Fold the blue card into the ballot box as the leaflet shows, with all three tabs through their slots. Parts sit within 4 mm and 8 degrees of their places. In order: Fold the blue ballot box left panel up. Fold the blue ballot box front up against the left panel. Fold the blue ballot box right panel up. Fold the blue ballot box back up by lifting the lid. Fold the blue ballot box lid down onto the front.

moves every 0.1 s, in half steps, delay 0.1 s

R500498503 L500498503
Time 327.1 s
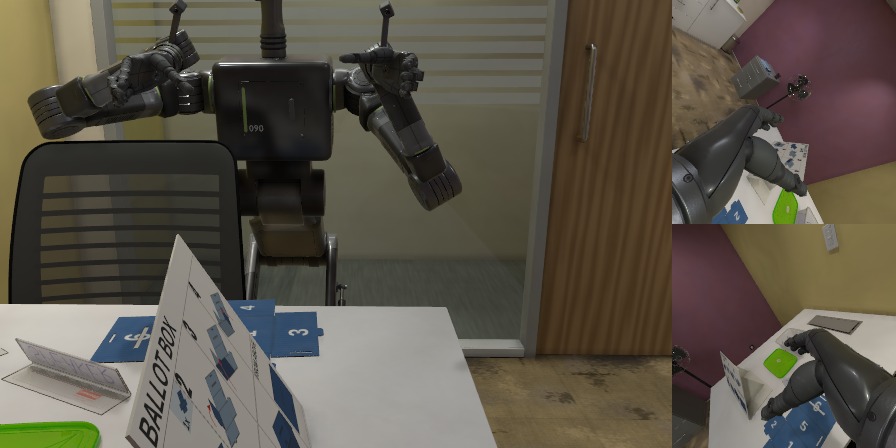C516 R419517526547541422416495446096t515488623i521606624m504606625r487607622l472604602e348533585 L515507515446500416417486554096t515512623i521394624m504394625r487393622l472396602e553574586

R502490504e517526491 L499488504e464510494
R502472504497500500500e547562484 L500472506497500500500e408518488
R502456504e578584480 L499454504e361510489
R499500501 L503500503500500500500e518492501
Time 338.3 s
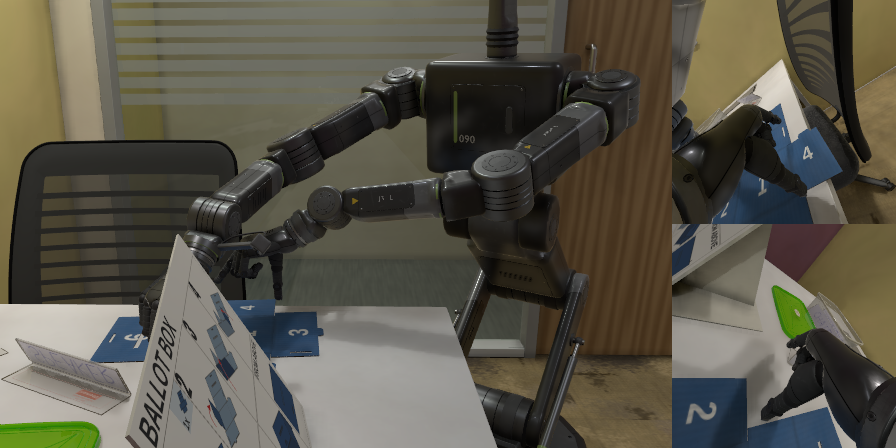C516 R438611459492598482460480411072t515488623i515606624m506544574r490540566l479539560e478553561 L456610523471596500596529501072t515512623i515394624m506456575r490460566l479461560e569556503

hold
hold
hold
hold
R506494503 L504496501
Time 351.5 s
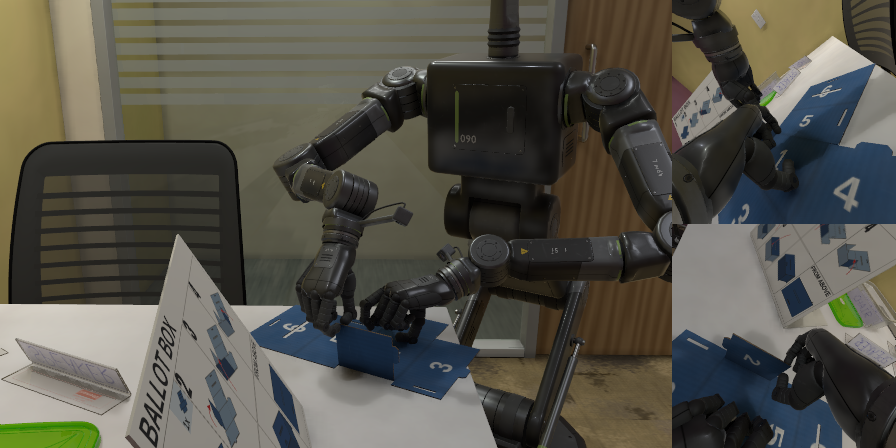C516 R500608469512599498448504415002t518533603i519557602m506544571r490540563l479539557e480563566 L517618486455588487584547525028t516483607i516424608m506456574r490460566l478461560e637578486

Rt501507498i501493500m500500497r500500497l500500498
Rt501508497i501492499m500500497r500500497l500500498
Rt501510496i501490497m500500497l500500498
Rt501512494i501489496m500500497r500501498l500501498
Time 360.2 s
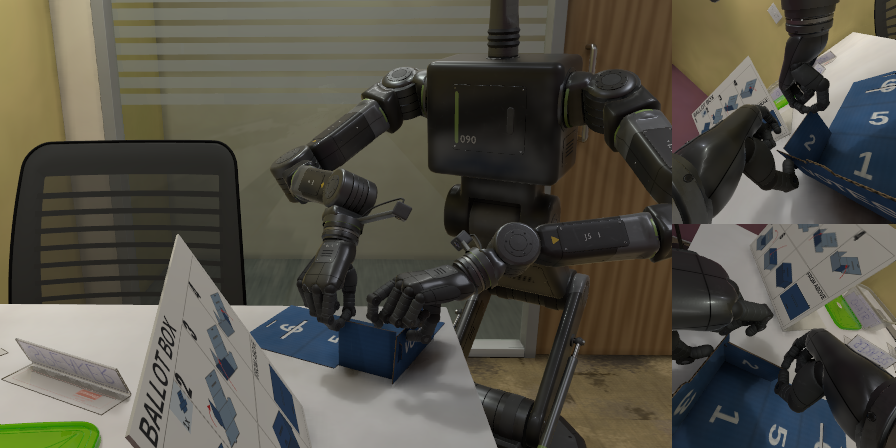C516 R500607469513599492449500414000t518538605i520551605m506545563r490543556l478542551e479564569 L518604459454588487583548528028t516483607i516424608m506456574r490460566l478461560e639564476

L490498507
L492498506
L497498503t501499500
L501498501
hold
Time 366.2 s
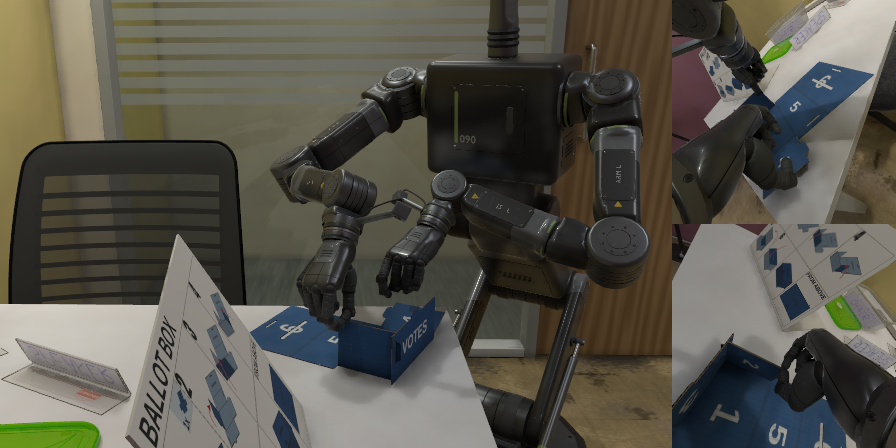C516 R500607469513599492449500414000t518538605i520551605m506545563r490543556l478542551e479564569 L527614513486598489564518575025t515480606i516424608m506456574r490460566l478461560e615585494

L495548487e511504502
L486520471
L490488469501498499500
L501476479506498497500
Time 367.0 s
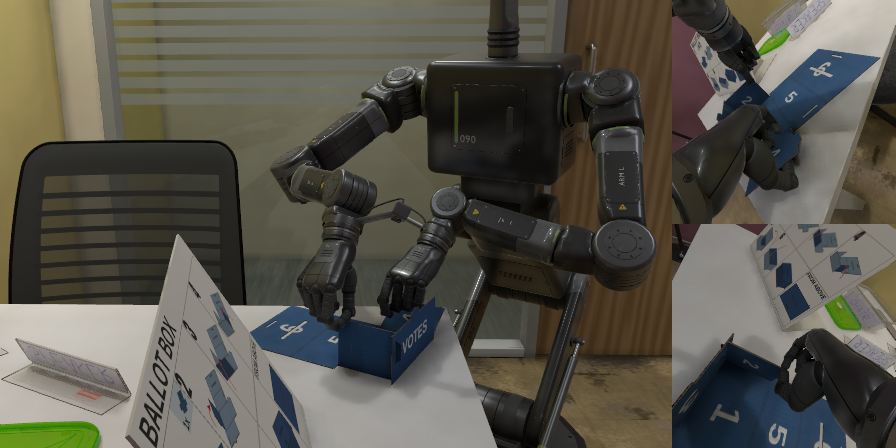C516 R500607469513599492449500414000t518538605i520551605m506545563r490543556l478542551e479564569 L526619509487599491563515576027t516482607i516424608m506456574r490460566l478461560e617584492

L505486491501500499500t500497500i500503500
Rt503512495i504486488 L511472483504500496500t501495500i501505500
L510464474505498494500i501505500
L509466476505498494500t500501500i500505500
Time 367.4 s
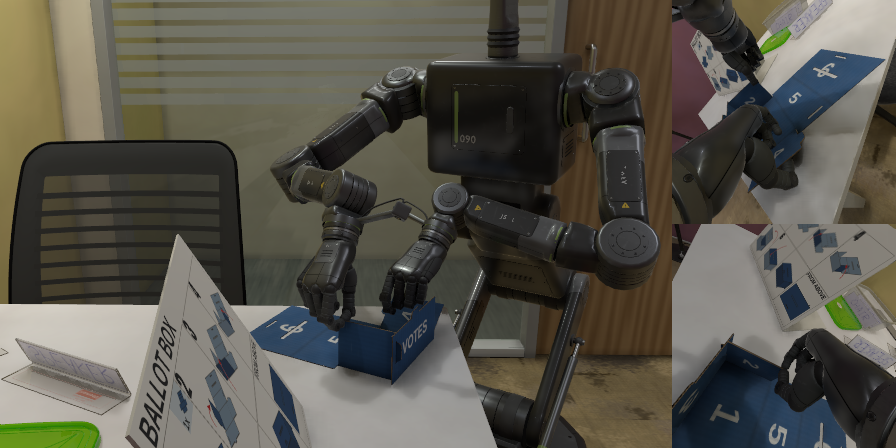C516 R500607469513599492449500414000t518538606i520551605m506545563r490543556l478542551e479564569 L527615506489599493563512576022t517479607i517428608m506456574r490460566l478461560e618582490

L506470473505498494500i500505500
L504474469507498495500i500505500
L503478467507498495500i501505500e502478480
L503482467507498495500i501505500
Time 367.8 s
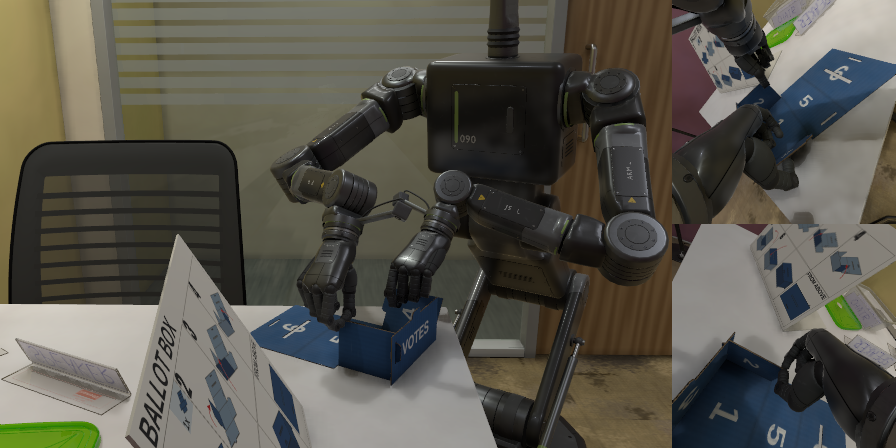C516 R500607469513599492449500414000t518538606i520551605m506545563r490543556l478542551e479564569 L528611501492600497563508578022t516482607i517433608m506456574r490460566l478461560e618580488

L503486470504498496500i501505500
L506490473504496496500i500505500
L506492479506496497500i500505500
L509494481507498495500i500505500
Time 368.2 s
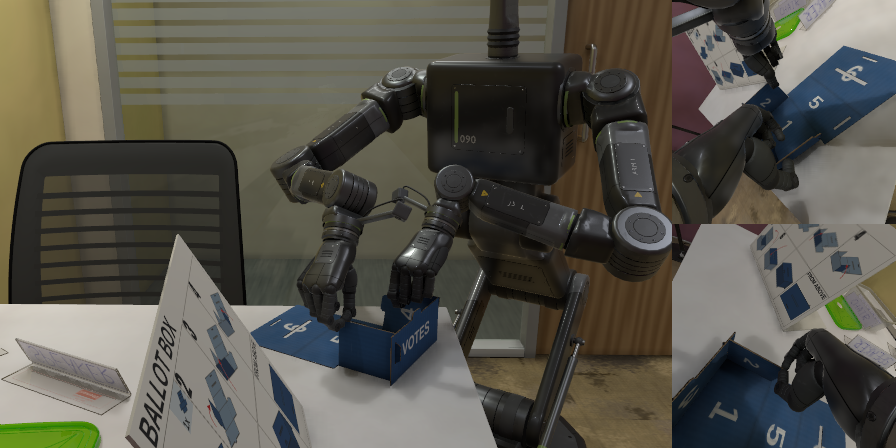C516 R500607469513599492449500414000t518538606i520551605m506545563r490543556l478542551e479564569 L529608495495600500561503579019t516482607i518440608m506456574r490460566l478461560e619576485

Li501505500
L506498497i501505500
L504498501i501505500
Lt500499499i500501499
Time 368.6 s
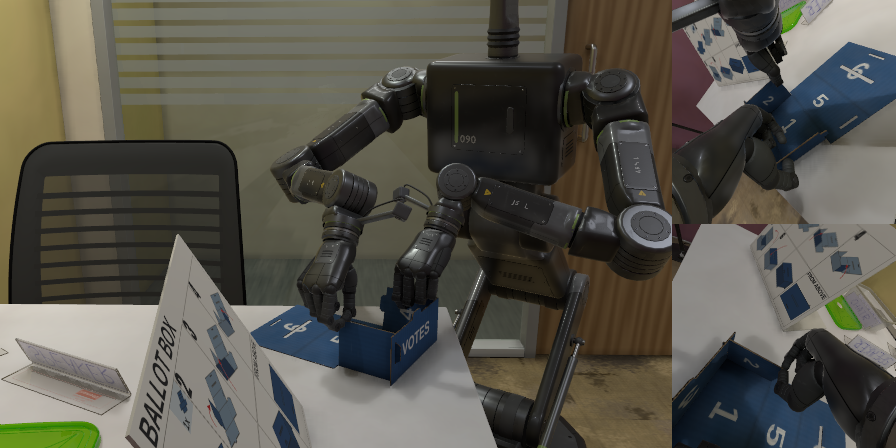C516 R500607469513599492449500414000t518538606i520551605m506545563r490543556l478542551e479564569 L530608494497600502561500579016t516482607i519446608m506457574r490460566l478461560e620576484

Lt500494498i500503497m500500499r500500499l501500499
Lt501488497i501507494m500500497r500500497l501500497
Lt502483496i503512492
Lt501487496m500500497r500500497l501500497
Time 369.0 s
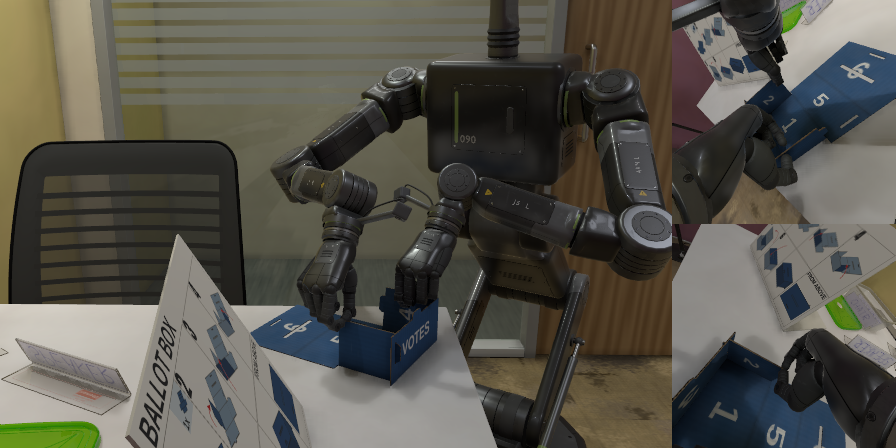C516 R500607469513599492449500414000t518538606i520551605m506545563r490543556l478542551e479564569 L530608494497600502561500579001t517471604i520453602m506457571r490460564l479461557e620576484

Lt502487496i502511496m500500497r500500497l501500498
Lt502486495i503512495m500500497l500500498
Lt502486493i503514492m500500497r500500497l500500498
Ri503487489 L501504501t502486491i503514490m500500497l500500498
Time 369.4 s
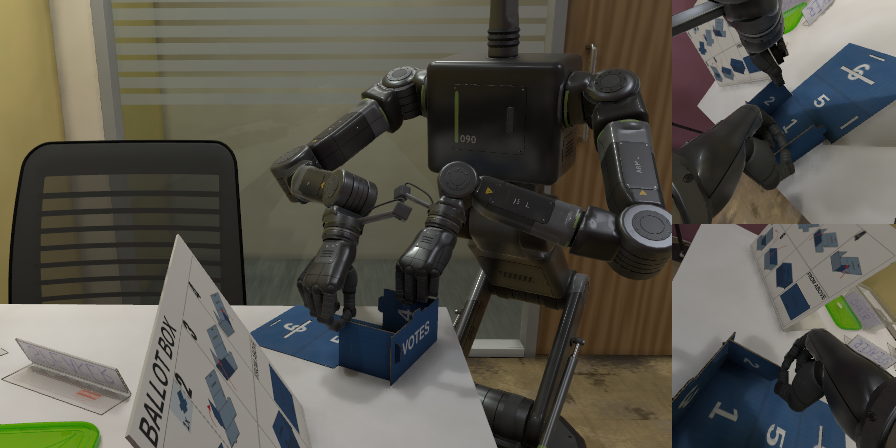C516 R500607469513599492449500414000t518538606i520551605m506545563r490543556l478542551e479564569 L530607493497600502561500579000t517467607i520453605m506456568r490460561l479461555e620576484

R502506504t501506498i502493496 Lm500500497r500499497l500499498
R502504504t500499500i500499500 L501508501m500500497l500499498
R502500504i500501500 L501510501
R502498504t500498500i500502500 L501512501m500499498r500499498l500499499
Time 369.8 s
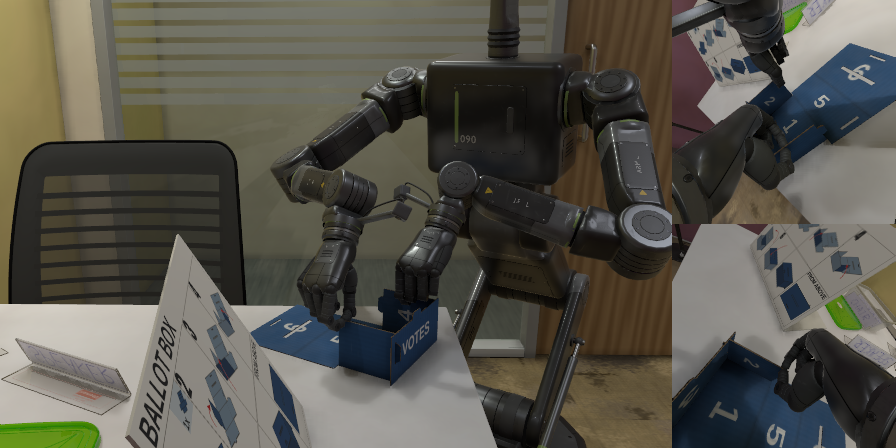C516 R500607469513599493449500414000t518537606i520552605m506545563r490543556l478542551e479564569 L530607493496600502561500579000t517467607i520453605m506456564r490459558l479460552e620576484

R500490503t500497500i500502500 L501514501
R501478501t500496500i499503500 L501518501
R497464506499498501500t499491501i498512501m500499505r500499504l500500502e487480502 L501518501r499499499l500499499
R492454514500496503500t499486501i498517502m500498505l500499503 L501518501
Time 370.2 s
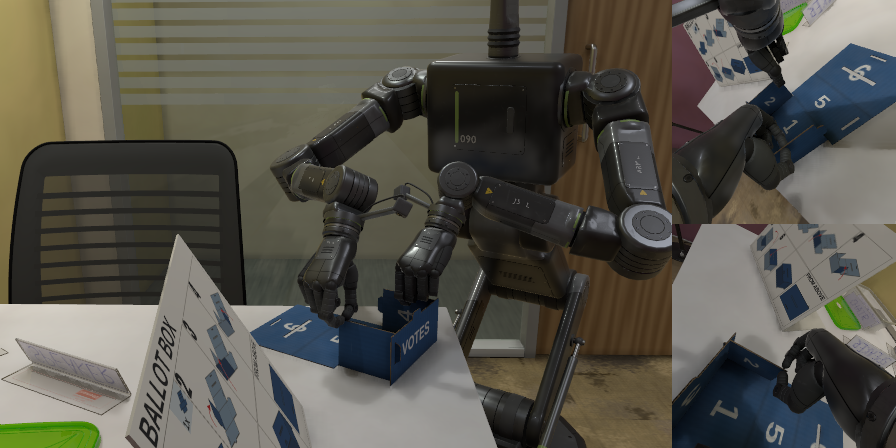C516 R500604470513599493449500414001t518533606i519555605m506545563r490543556l478542551e479564568 L530607493496600502561501579000t517467607i520453605m506455563r490459556l478459552e620576484

R475464536500488506500t498487502i498518502m500498508r500497504l501498506
R457484564502480510500t498490501i498512501m500500506r500499505l500499503
R443504586502474513500t499496500m500501505r500499505l501498503
R440510594501472514500t499498499m500501503r500500504l501499503
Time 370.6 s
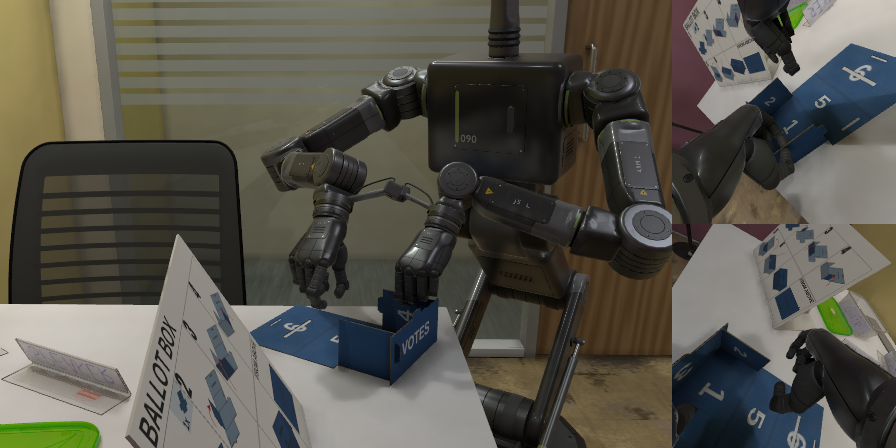C516 R495599478508599494457498410025t516518608i516575607m506543572r490540563l478540556e473560574 L530607493496600502561501579000t517467607i520453605m506455563r490458556l478458551e620576484

R442516596501472514500t500500499e453484607
R443524594501472514500r500500501e459480606
R446534591502472513500l500500501
R450544590502474513500
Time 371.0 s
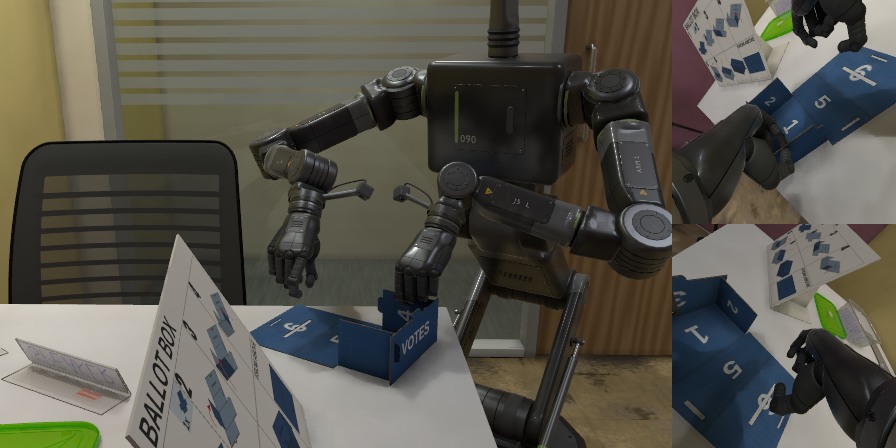C516 R482604499498600495477495403027t516518607i516576607m506544574r490540566l479539559e462557599 L530607493496600502561501579000t517467607i520453605m506455563r490458556l478458551e620576484

R451550586502474513500
R455560584503476511500
R461556572502478510500
R471544558502484507500
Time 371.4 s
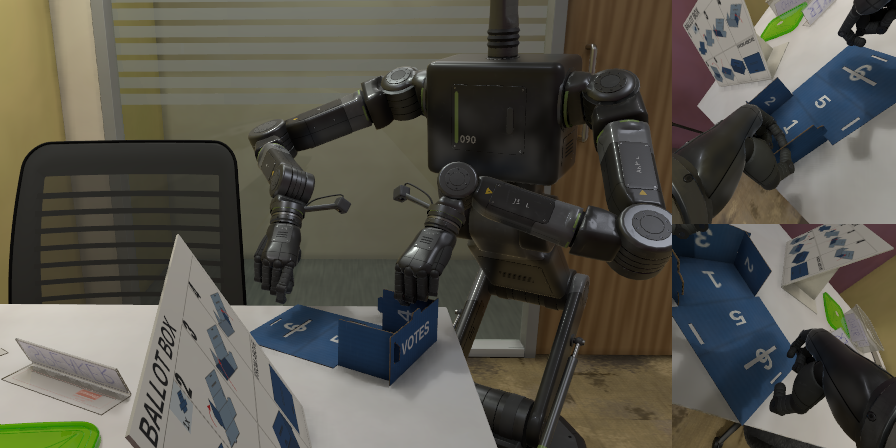C516 R473614514491600495494495400027t516518606i516576607m506544574r490540566l479539559e461554616 L530607493496600502561501579000t517467607i520453605m506455563r490458556l478458551e620576484

R480528536500490506500
hold
R497502503
hold
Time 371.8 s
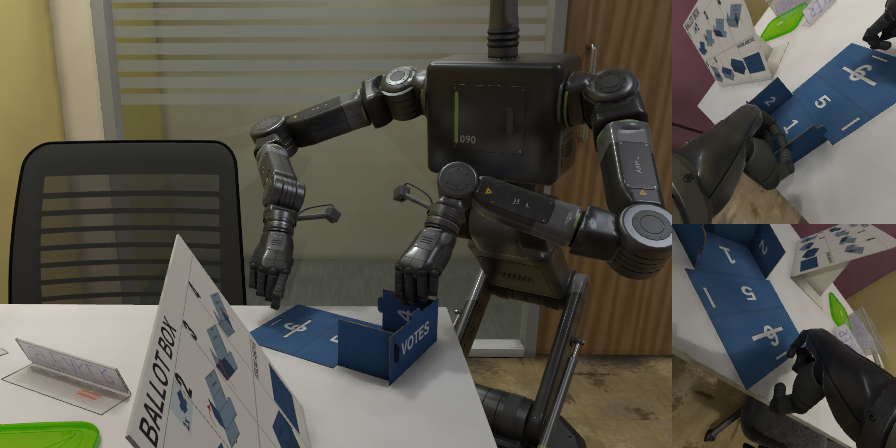C516 R470618519489599495498495400027t516518606i516576607m506544574r490540566l479539559e461553621 L530607493496600502561501579000t517467607i520453605m506455563r490458556l478458551e620576484

hold
hold
hold
R501500496
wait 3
R504514498
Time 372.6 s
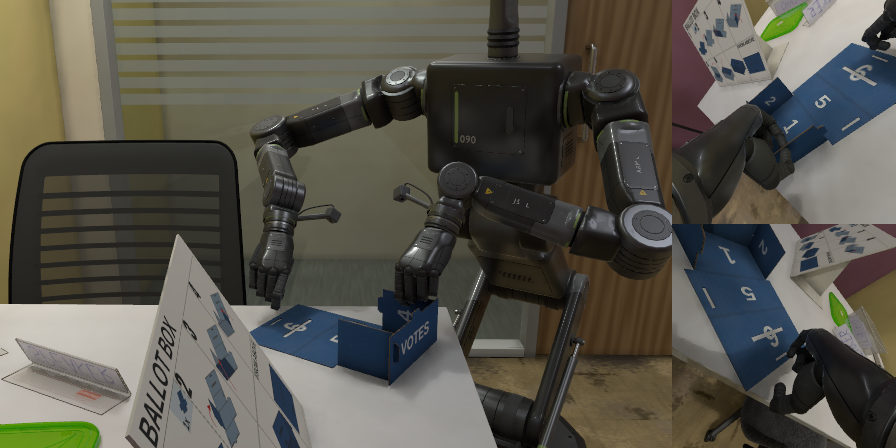C516 R470618519489599495498495400027t516518606i516576607m506544574r490540566l479539559e461554620 L530607493496600502561501579000t517467607i520453605m506455563r490458556l478458551e620576484

R508528500500502500500
R511534500
R510526498 Li503514491r500499500
R508514494
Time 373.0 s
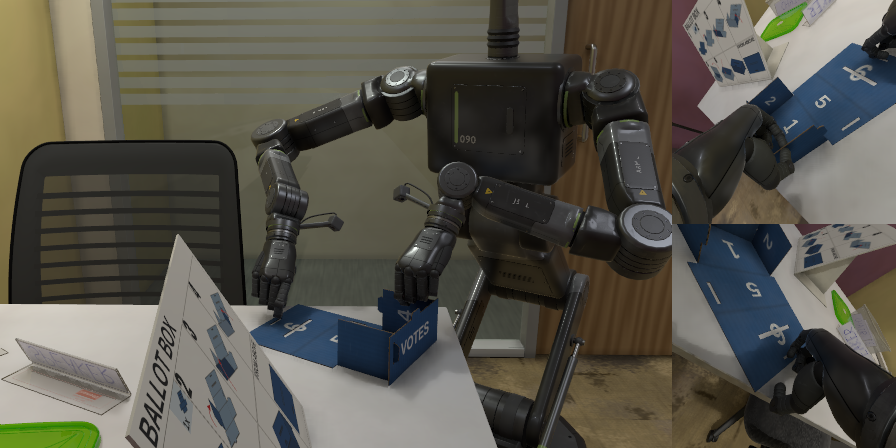C516 R472623519489599495497495400027t516518606i516576607m506544574r490540566l479539559e462556620 L530607493496600502561501579000t517467607i520453605m506455563r490458556l478458551e620576484

R511508494
R512508492
R514506491t502499500i500501501
R511502494
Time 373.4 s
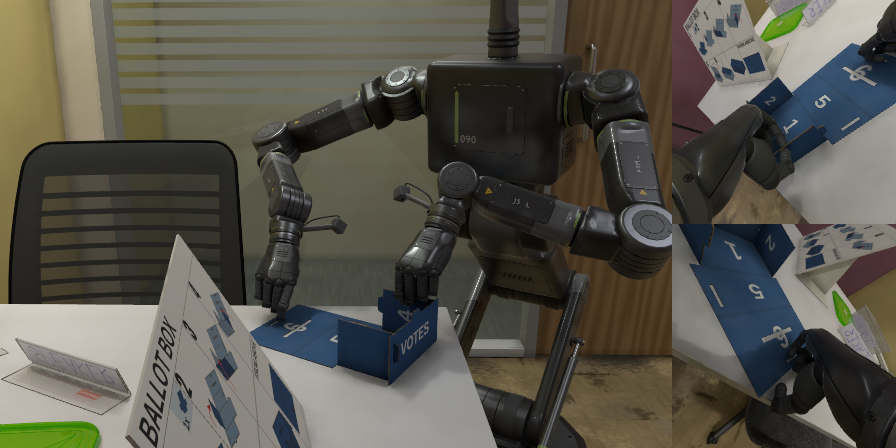C516 R473623518489599495497494400026t515518606i516576607m506544574r490540566l479539559e462558618 L530607493496600502561501579000t517467607i520453605m506455563r490457556l478458551e620576484

R508496497
R507488498t504499500
R508478497i500501501
R508464494e493482496
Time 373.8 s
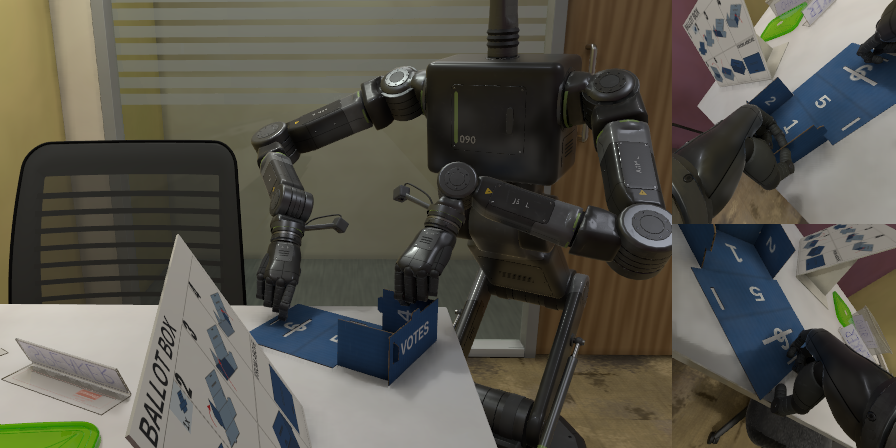C516 R474622518489599495497495400028t514517607i516577608m506544574r490540566l479539559e462557618 L530607493496600502561501579000t517467607i520453605m506455563r490457556l478458551e620576484

R512452492
R519444488t505500500
R528440485t505501500
R536440479t506501499
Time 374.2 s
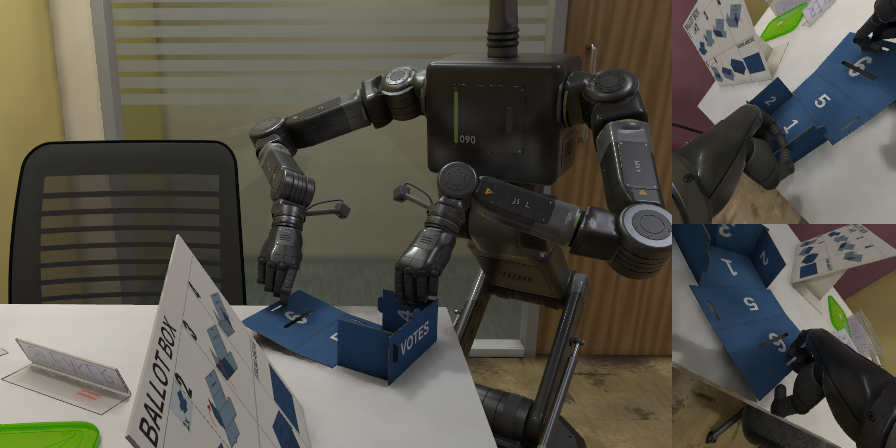C516 R475612517489599495497495400029t513516607i516577608m506544574r490540566l479539559e460553618 L530607493496600502561501579000t517467607i520453605m506455563r490457556l478458551e620576484

R541442476t507502499
R546450471t507502499
R547456473t507502499
R535458489t507501499
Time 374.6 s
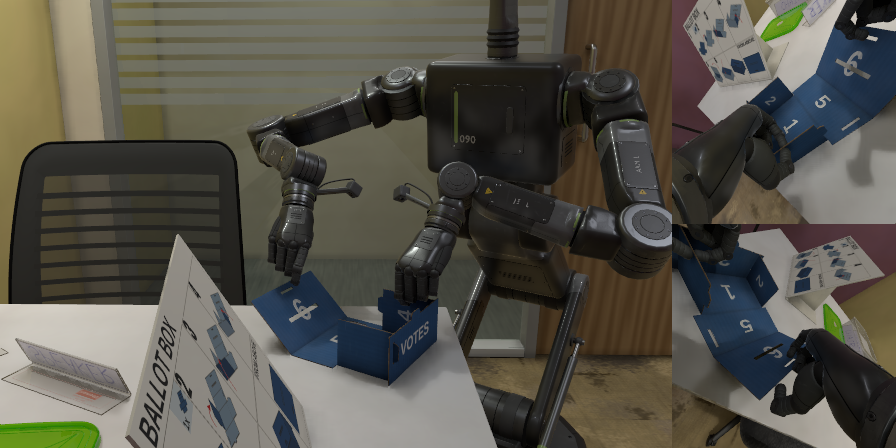C516 R481603513489599495497494400028t515517607i516577608m506544574r490540566l479539559e460552614 L530607493496600502561501579000t517467607i520453605m506455563r490457556l478458551e620576484

R517462505
R502472513t502499500
Rt497499500
Rt495499501
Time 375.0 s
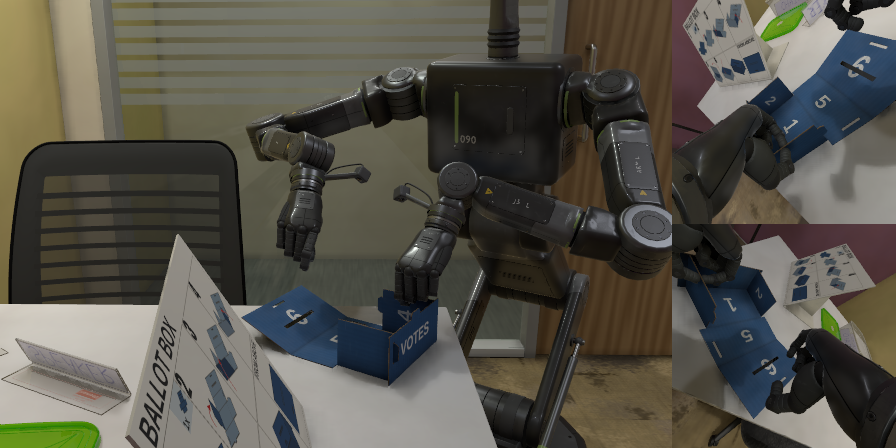C516 R484596514489599495497495400027t520518606i516577608m506544574r490540566l479539559e459551613 L530607493496600502561501579000t517466607i520453605m506455563r490457556l478458551e620576484

hold
hold
Rt503502501i500502501m500500501
Rt526514504i500518506m499499515r500499505l500500501
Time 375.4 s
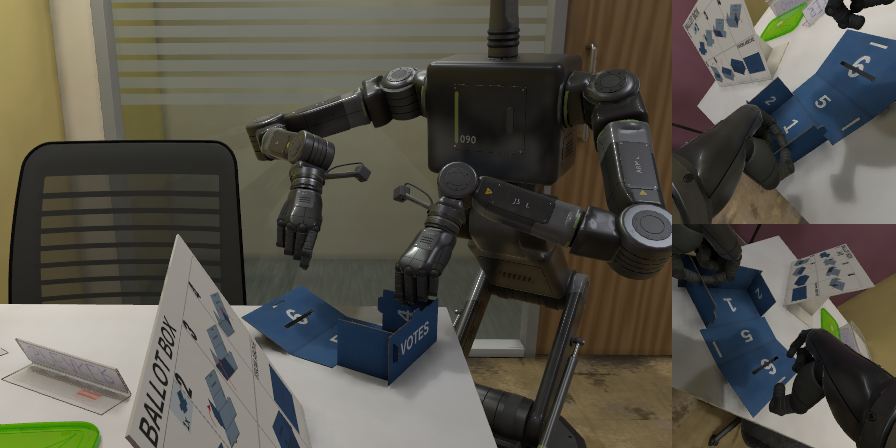C516 R484596514489599495497495400027t517518607i516577608m506544574r490540566l479539559e459550613 L530607493496600502561501579000t517466607i520453605m506455563r490457556l478458551e620576484

Rt546535497i502539506m497529546r498509535l500500514
Rt547553483i508555492m497581544r494551554l492522540
Rt525562469i508545483m499602513r493595531l483564537
Rt496554469i508526484m501575485r493588500l478580509
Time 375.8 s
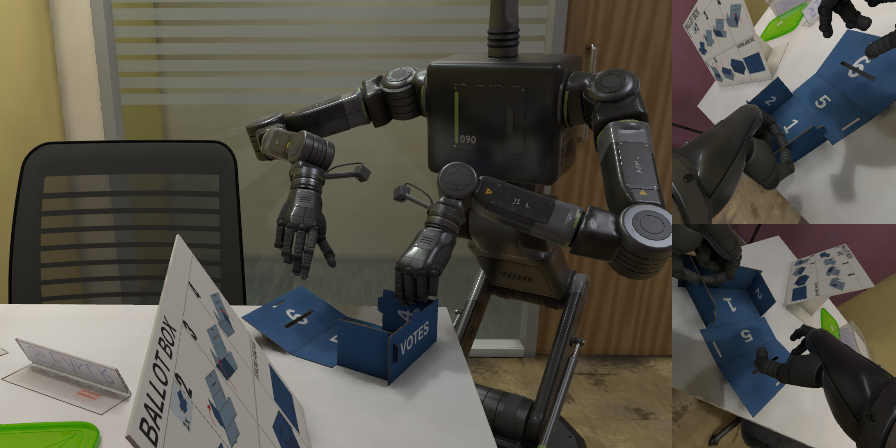C516 R484596514489599495497495400041t572569595i522634605m503617625r484589622l472562601e459550613 L530607493496600502561501579000t517466607i520453605m506455563r490457556l478458551e620576484

Rr499550482l487559486
Rt488514492i503501499m500506495l498519489
Rt496498505i502493507m500475515r502494504l501504496
Rt492489513i502483515m500420512r503446517l503479513
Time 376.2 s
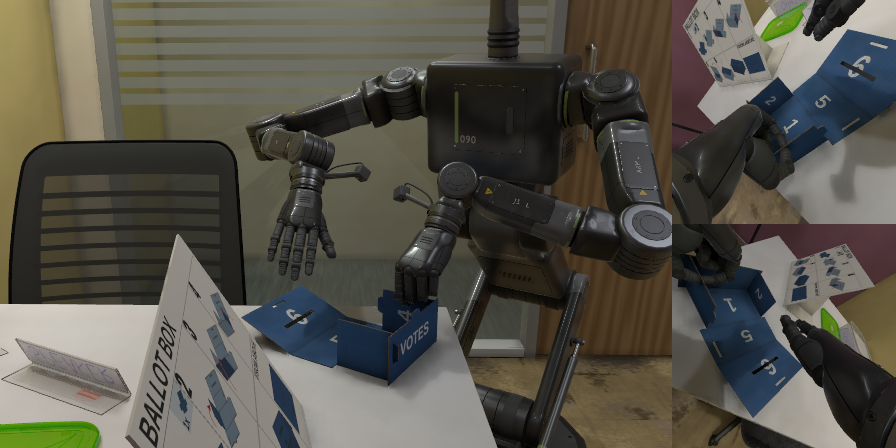C516 R484596514489599495497495400027t559602575i527642599m504646609r483638604l459617590e459550613 L530607493496600502561501579000t517466607i520453605m506455563r490457556l478458551e620576484

Rt484483517i502478517m501398472r506406490l512437507
Rt478482512i501477515m501426444r506415450l517422475
Rt483488506i501484509m501472450r504456443l513446452
Rt490493503i500491504m500497479
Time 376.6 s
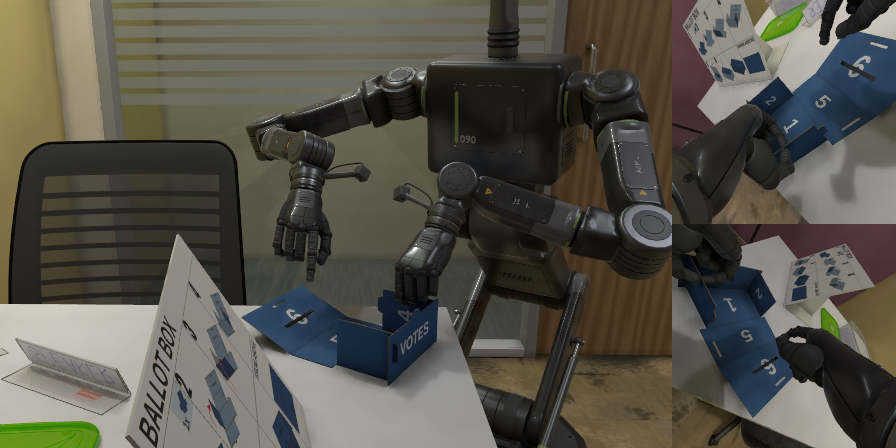C516 R484596514489599495497495400000t539583593i529616618m505540579r489538581l473542583e459550613 L530607493496600502561501579000t517466607i520453605m506455563r490457556l478458551e620576484

Rt497498500i500496502m500500493l503500483
Rt499498500m500501495r500501494
R500504511496502499500
R503510532490508496500t500499500i500499500
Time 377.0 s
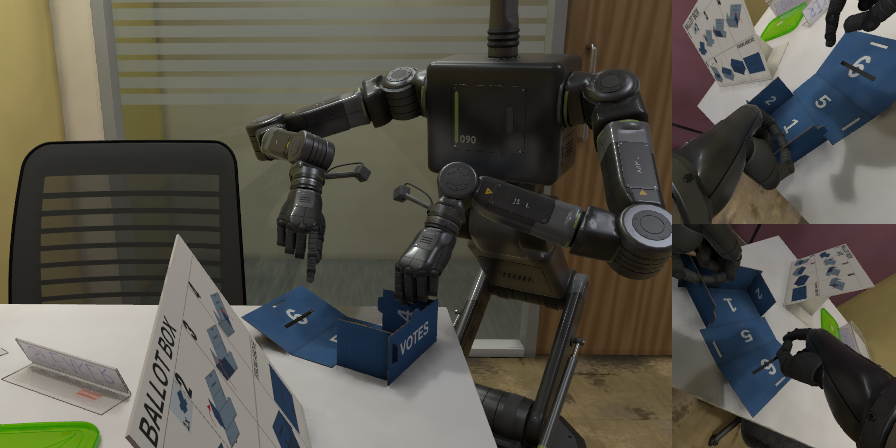C516 R484596514489599494497494400000t533579594i529610621m505540565r490537560l478537555e459550614 L530607493496600502561501579000t517466607i520453605m506455563r490457556l478458551e620576484

R505518559480514492500t499499500
R508524580471520490500t499500500 L501518501
R508528594467522489500
R510530596467522489500
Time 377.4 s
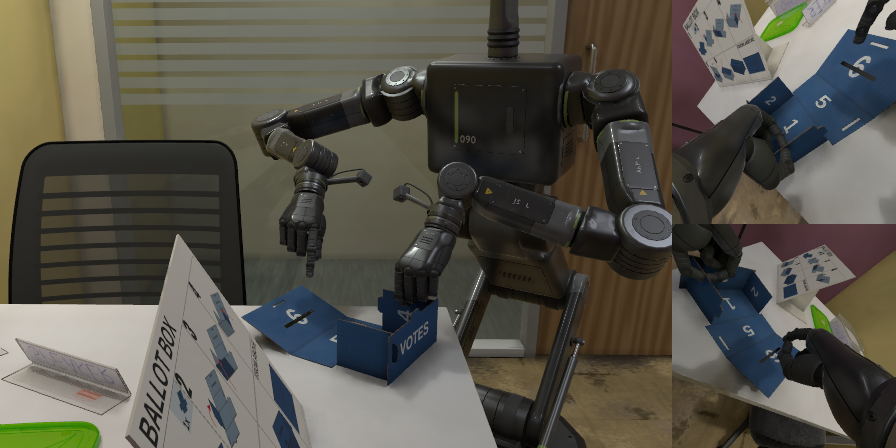C516 R485601527493597479484478404000t533578594i529610621m505540564r490538559l478537555e462549633 L530607493496600502561501579000t517466607i520453605m506455563r490457556l478458551e620576484

R509532590468520490500
R510536580471520490500
R509538570473518491500
R506554546476516491500
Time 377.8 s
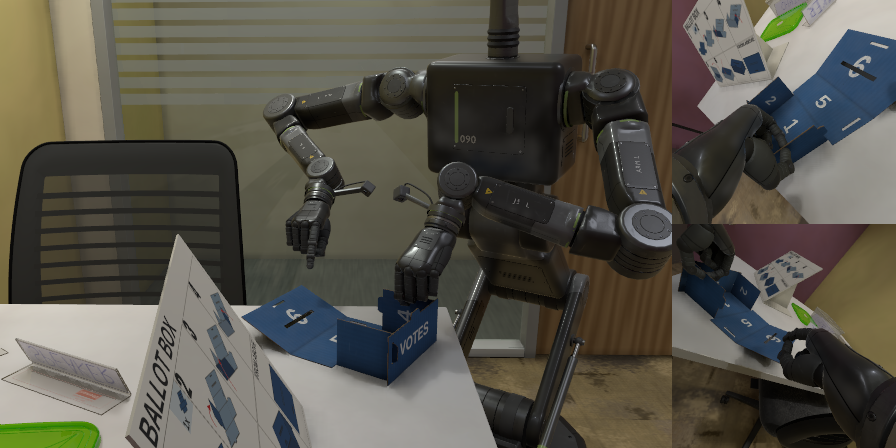C516 R487607543496592460470461413000t532578594i529610621m505540564r490538559l478537555e467542650 L530607493496600502561501579000t517466607i520453605m506455563r490457556l478458551e620576484

R501574525478512491500
R499586501483510492500
R497586492486510495500
R500562470494506497500
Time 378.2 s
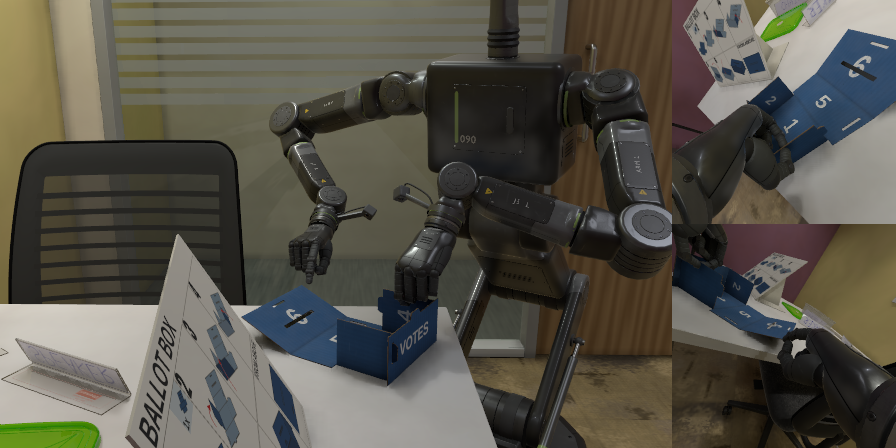C516 R487620546497587450463453420000t532578594i529610621m505540564r490538559l478537555e470548652 L530607493496600502561501579000t517466607i520453605m506455563r490457556l478458551e620576484

R505532450503502497500
R524506441
R550500446
R564498451496500502500
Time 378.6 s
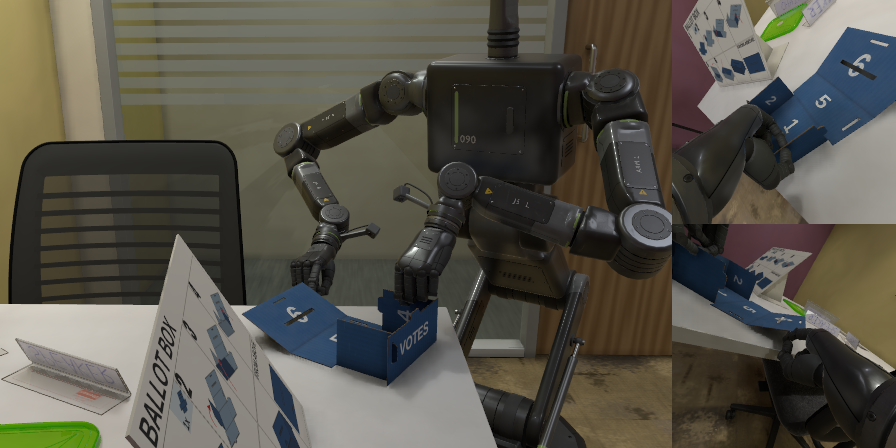C516 R492626536498587450460453421000t532578594i529610621m505540564r490538559l478537555e473564646 L530607493496600502561501579000t517466607i520453605m506455563r490457556l478458551e620576484

R566496452490500505500
R562488451485496505500
R557480450482492505500i500501500e524548471
R546470447479486505500e513532471
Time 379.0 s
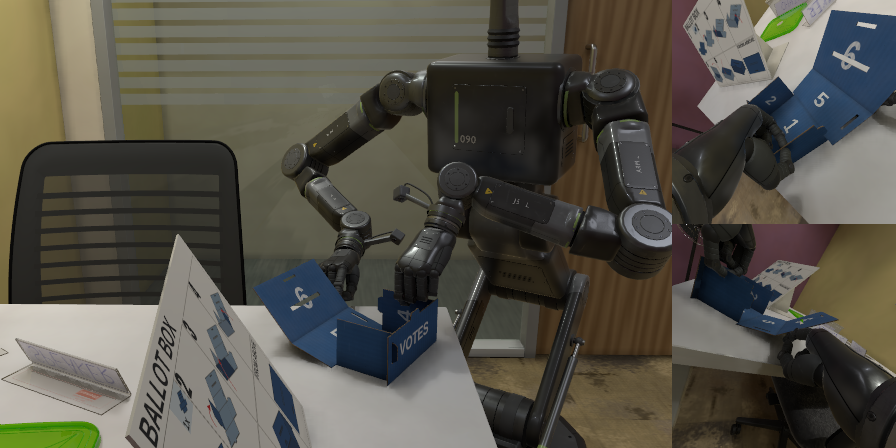C516 R503624527496582443463446425000t532578594i528609622m505540564r490538559l478537555e479576640 L530607493496600502561501579000t517466607i520453605m506455563r490457556l478458551e620576484

R539462446480480504500
R522470450483476504500
R510484457487478502500i502500500
R502496472
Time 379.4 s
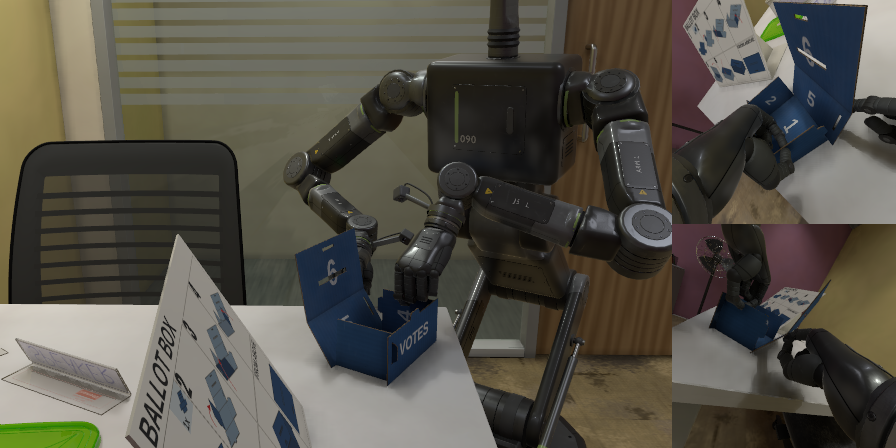C516 R509618519502575434473437427000t532578594i528610622m505540564r490538559l478537555e479578636 L530607493496600502561501579000t517466607i520453605m506455563r490457556l478458551e620576484

R499500486i502501499
R498500496500498500500
hold
hold
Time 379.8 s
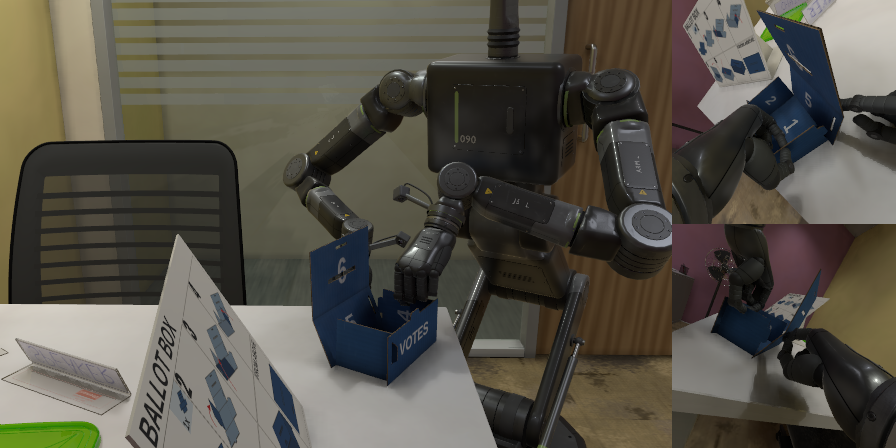C516 R509618516505574433477435427000t532578594i529609621m505540564r490538559l478537555e479579634 L530607493496600502561501579000t517466607i520453605m506455563r490457556l478458551e620576484

hold
R503498497i501502499
R504496496
R508494494 L503518500
R510494493i501501500
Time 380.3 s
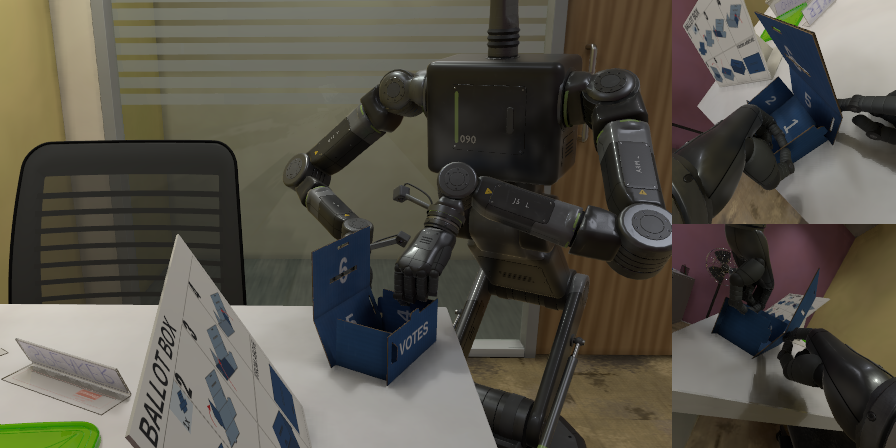C516 R509618516505574433477435427000t532578594i529609621m505540564r490538559l478537555e479579634 L530607493496600502561501579000t517466607i520453605m506455563r490457556l478458551e620576484

R510494493
R510494493
R510496493i501502500
R511496491
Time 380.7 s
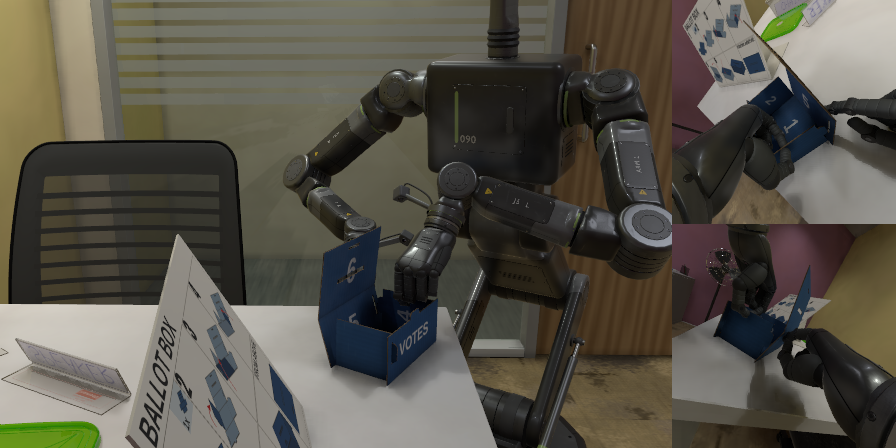C516 R511617515505574433477435427000t532578594i529609622m505540564r490538559l478537555e479580633 L530607493496600502561501579000t517466607i520453605m506455563r490457556l478458551e620576484

R510496493
R508494491i501503498
R508496491
R511496491
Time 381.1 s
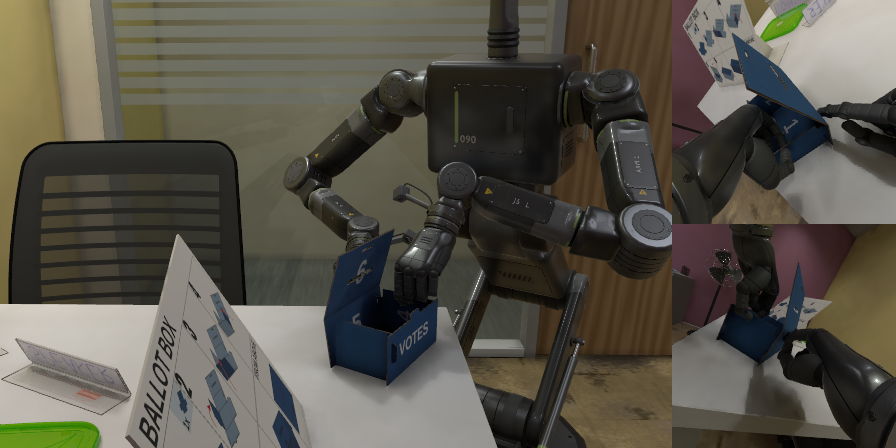C516 R512616514505574433477435427000t532578594i529610621m505540564r490538559l478537555e480581632 L530607493496600502561501579000t517466607i520453605m506455563r490457556l478458551e620576484

R511498494i500501499
R510498493
R510498493i501500500
R511500491i501500501
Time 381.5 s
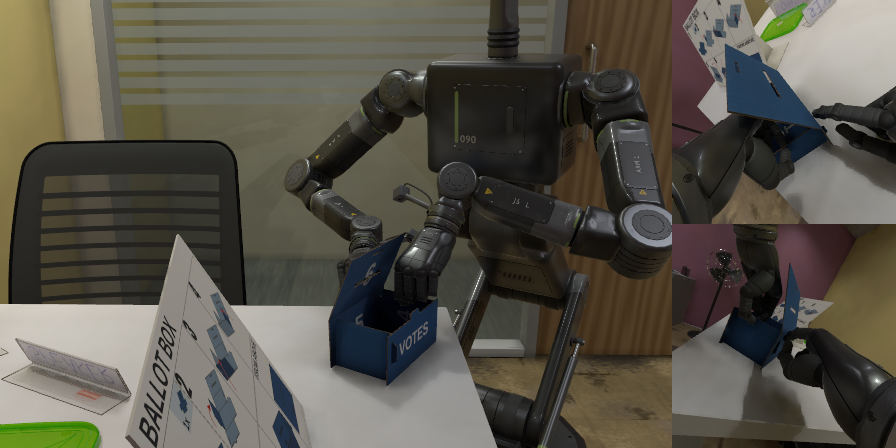C516 R515616512505574433476435427000t532578594i528611620m505540564r490538559l478537555e481582630 L530607493496600502561501579000t517466607i520453605m506455563r490457556l478458551e620576484

Ri501499501
R501500499
R497500500i503500500
Ri503499500
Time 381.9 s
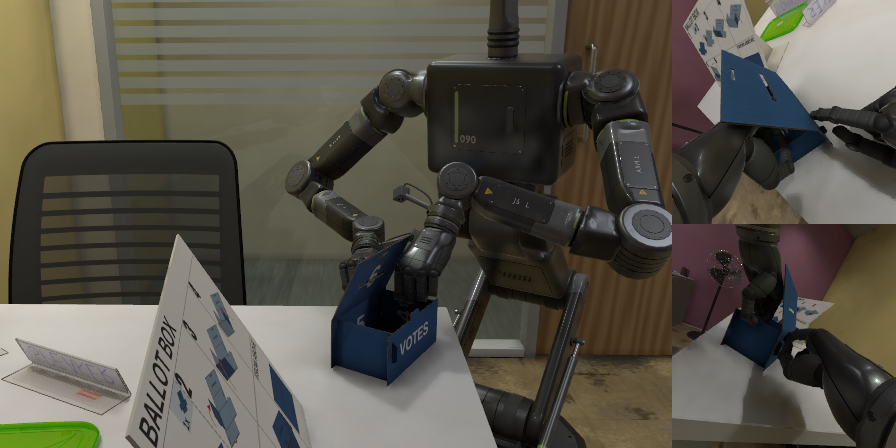C516 R515616512505574432476435428000t532578594i528611621m505540564r490538559l478537555e481582630 L530607493496600502561501579000t517466607i520453605m506455563r490457556l478458551e620576484

hold
hold
R496492502 L503510500t502488494i503511493
R492480503 L503504500t501496498i501505498
R489466498 L503502500t500501500i500500501
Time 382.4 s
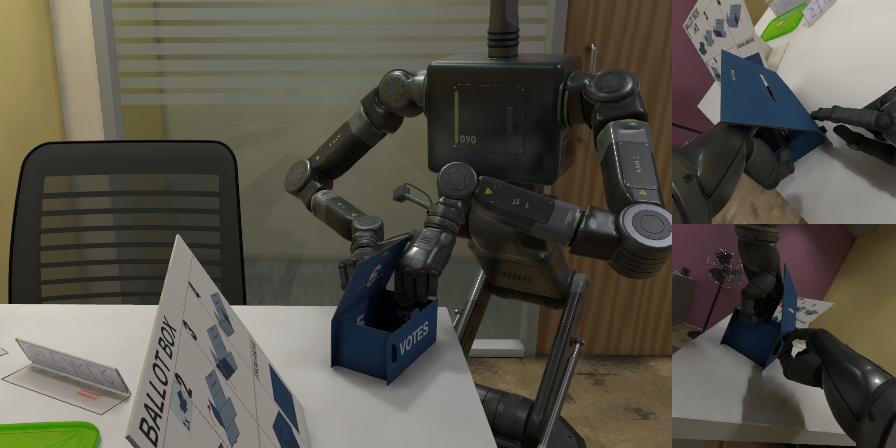C516 R514615512505574433476435427000t532578594i530610621m505540564r490538559l478537555e480581630 L530607493497600502561500579000t517466607i520453605m506455563r490457556l478458551e620576484

R491458489501502501500i499500500e475478483 L503498500i500499500
R496454480 L501486501t500503500i500498500
R499454475503502500500 L501472499t500503500i500498500
R500456473503500500500 L502452491502500507500t500505500i499494501m500500501r500500501l500500501
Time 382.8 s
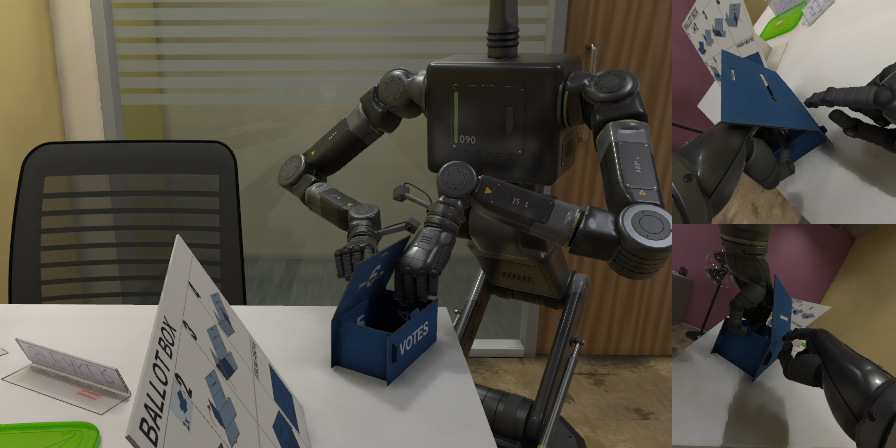C516 R513607510504574433476436427000t532578594i529610621m505540564r490538559l478537555e476578626 L530606493497600502561500579000t517469607i520452606m506455563r490457556l478458551e619575484

R503454473504502501500 L508446480503500514500t499509499i498484501m500501505r500502504l500502503e523478483
R502454474 L515456463510500525500t499512501i497480502m500500506r500501503l501503504
R503454473 L519472447511500535500t498514505i497479501m500500506r500502506l501501503
R503456473501502501500 L522488438514500540500t498509503m500500506r500501505l500500502
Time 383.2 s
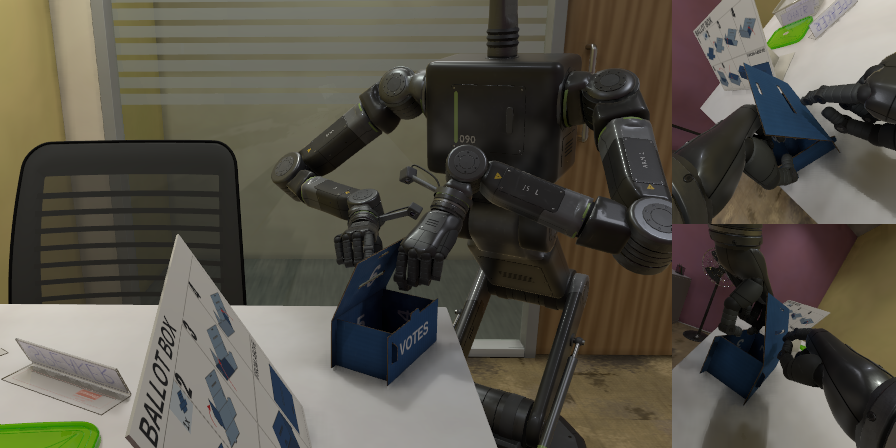C516 R512600506503576435475437426000t532578594i529610621m505540564r490538559l478537555e473576621 L530598489489599505561503579017t517478607i518437607m506456567r490459559l478460554e624572481

R503456473503502500500 L522490438513500542500t499503500r500500504l500500502
R501462479 L522494438515500543500t499498497m500500503r500500502
R499472486501500501500 L519500441513500542500t501497497r500500502l500500502
R501484493 L512524451512500541500t501497498r500500502
